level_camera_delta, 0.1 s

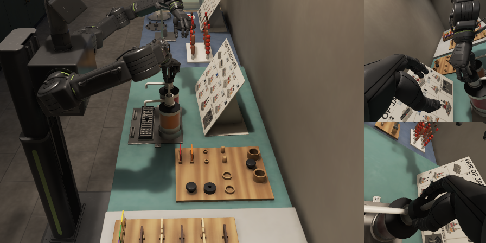R -61 753 1373, 1 100 1, 48 -2 88, 36, tips 12 12 105, 20 60 105, 5 60 105, -8 36 47, -18 35 43. L -13 622 1514, 0 92 -39, -51 34 79, 54, tips 13 -6 105, 20 -73 105, 6 -73 105, -8 -34 55, -18 -33 50. Base. Camera 957, 0 58 81, 100 1 0

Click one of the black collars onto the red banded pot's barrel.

R500503500500499500485t501518497i498491498m500492498r500501500l500500500 L500500500500500500501t500500500i500500500m500500500r500500500l500500500 B500500500
